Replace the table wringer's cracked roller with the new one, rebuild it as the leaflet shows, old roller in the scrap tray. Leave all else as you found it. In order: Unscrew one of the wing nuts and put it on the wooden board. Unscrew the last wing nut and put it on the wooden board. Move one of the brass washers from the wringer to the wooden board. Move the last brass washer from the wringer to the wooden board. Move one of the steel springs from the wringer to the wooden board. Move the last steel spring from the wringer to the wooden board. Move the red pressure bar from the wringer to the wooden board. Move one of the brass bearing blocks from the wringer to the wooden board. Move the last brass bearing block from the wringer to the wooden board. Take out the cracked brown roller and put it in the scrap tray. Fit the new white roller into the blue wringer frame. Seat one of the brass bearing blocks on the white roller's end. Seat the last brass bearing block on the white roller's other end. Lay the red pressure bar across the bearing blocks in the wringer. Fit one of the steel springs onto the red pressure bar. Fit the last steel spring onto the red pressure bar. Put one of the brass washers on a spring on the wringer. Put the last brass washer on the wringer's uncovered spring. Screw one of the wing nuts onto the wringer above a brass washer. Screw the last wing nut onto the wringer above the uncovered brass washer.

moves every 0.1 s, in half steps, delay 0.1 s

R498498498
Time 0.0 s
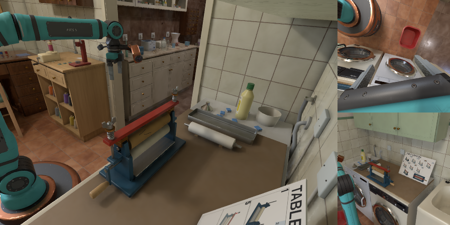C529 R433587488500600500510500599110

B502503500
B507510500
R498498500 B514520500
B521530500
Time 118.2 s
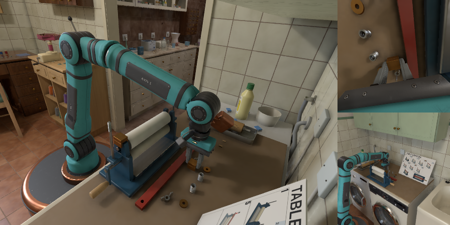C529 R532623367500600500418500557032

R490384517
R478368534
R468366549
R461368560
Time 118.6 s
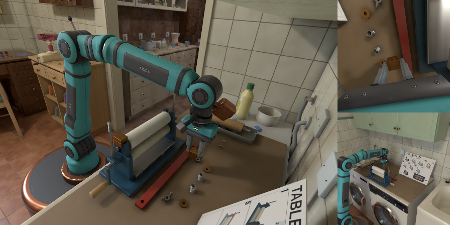C529 R530607370500600500418500557032

R456370567
R451378575
R446390584
R436414597
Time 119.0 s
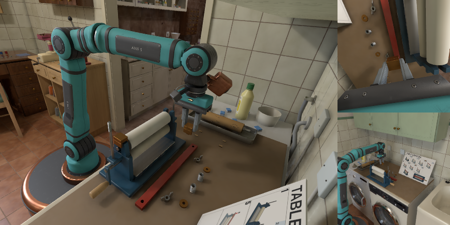C529 R523585382500600500418500557032

R431438609
R426466616
R428490614
R446516586
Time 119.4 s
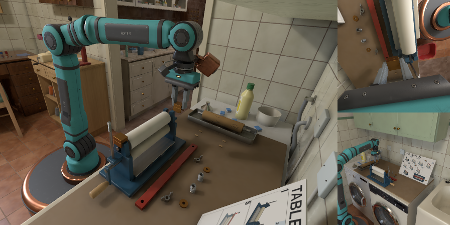C529 R513578397500600499418500557032

R466532552
R485536522
R495530505
R498520502
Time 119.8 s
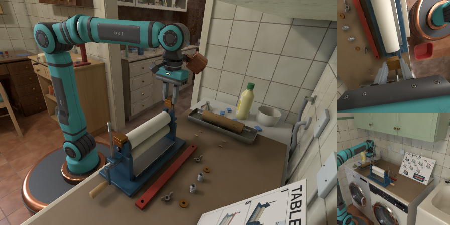C529 R508583405500600500418500557032

R498514502
R498514502
R498512502
R498510500
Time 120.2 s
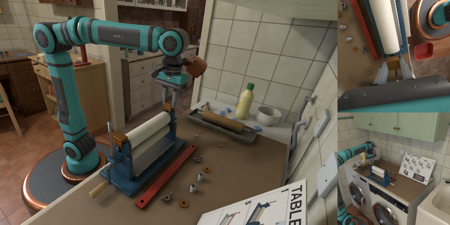C529 R508586405500600500418500557032

hold
hold
hold
R498496502
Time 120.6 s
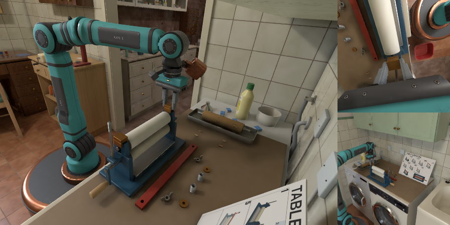C529 R507587405500600500418500557032

hold
R498498502
R498504502
R500510502
R500512502
R500510502
hold
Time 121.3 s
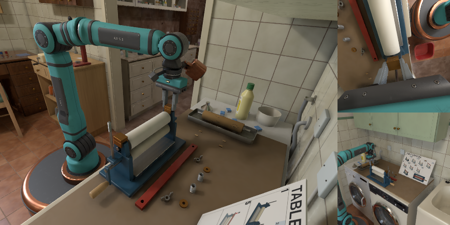C529 R508589405500600500418500557032

hold
hold
hold
R498498502500500498515
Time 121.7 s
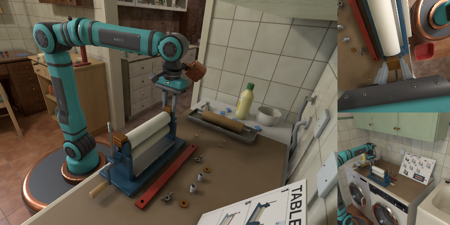C529 R508589405500600500418500557032

hold
hold
hold
R498488502
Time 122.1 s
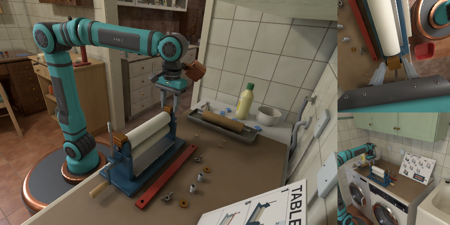C529 R508589405501600500418501557047

R498472500
R510456485
R527450457
R547462427
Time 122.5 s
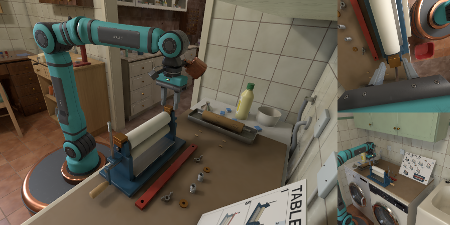C529 R509584404501600500418501557047

R562482404
R562512397
R554542396
R539572408
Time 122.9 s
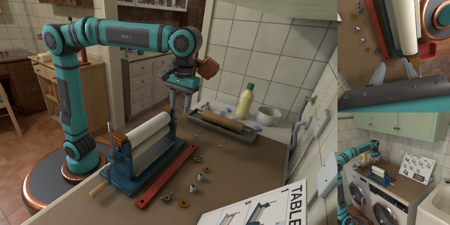C529 R519584388501600500418500557047

R521596422
R509600443
R501588460
R499560476
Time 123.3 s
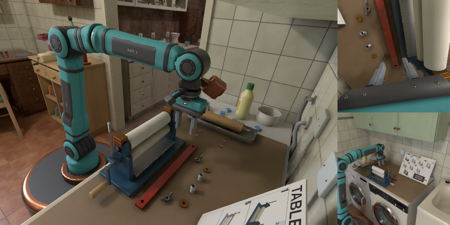C529 R522599377500600500418500557047

R497532488
hold
hold
hold
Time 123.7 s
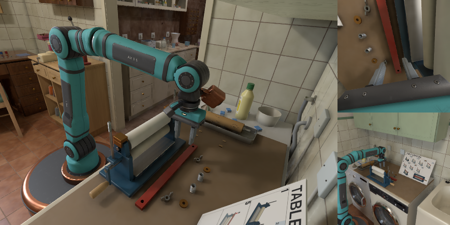C529 R522604376501600500418501557047

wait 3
R489514489
R479534473
R463562451
R453584438
